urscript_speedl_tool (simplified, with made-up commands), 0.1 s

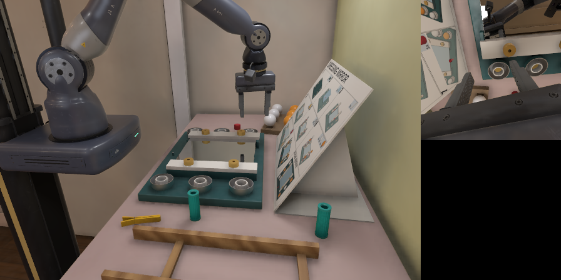R 122 254 843, 1 100 9, -100 1 -1, 64. Base. Camera 375, -2 37 93, 100 5 0

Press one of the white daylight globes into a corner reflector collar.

speedl(in_tool([-0.200, -0.123, 0.012, -0.05, 0.15, -0.45]), a=5)
rq_move(107)
set_base([0.000, 0.000, 0.00])
